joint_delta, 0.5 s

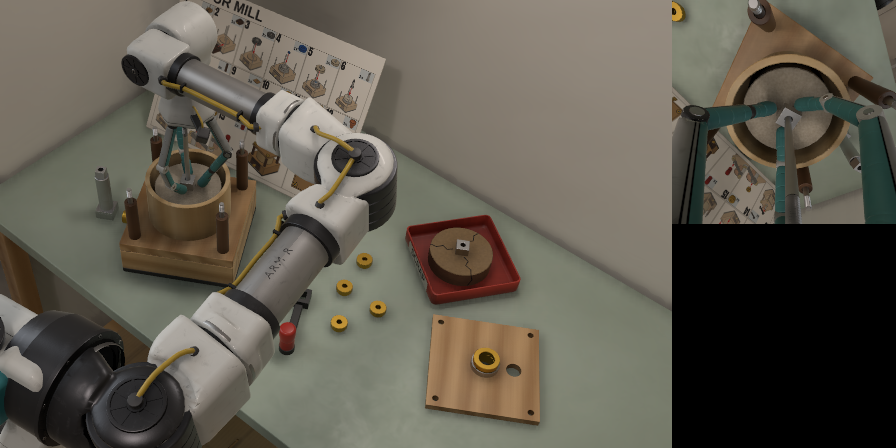R joints 106 9 -92 96 99 -89 -27, 562 115 150, 0 0 -100, -39 92 0, 26, tips 0 -16 198, 19 9 199, -19 9 199. Torso joints 257. Camera -316 -581 1272, 61 29 -74, 50 -86 7

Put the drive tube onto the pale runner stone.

R583482570439584416477508t500492501i502503501m499503501 T499
